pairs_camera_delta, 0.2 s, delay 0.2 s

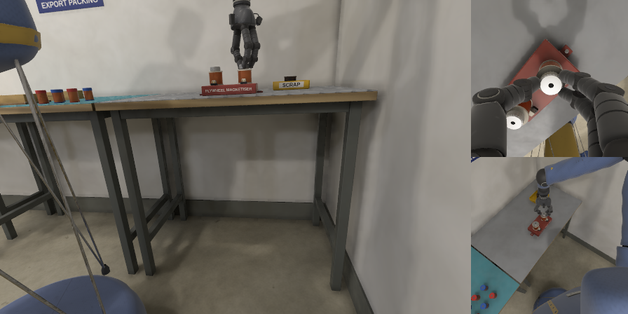R 31 -348 848, 5 95 31, 50 25 -83, 27, tips 0 -25 176, 15 24 178, -15 25 178. Base. Camera 845, -5 -95 -31

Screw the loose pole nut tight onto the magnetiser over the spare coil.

position x=+2 y=-1 z=+0 rotation rx=+2.6 ry=+43.2 rz=+14.2 grip=-15 thumb thumb_x=+0 thumb_y=+12 thumb_z=-4 index index_x=+0 index_y=-8 index_z=-2 middle middle_x=+0 middle_y=-10 middle_z=-3 | base forward=+0 left=+0 turn_left=+0.0
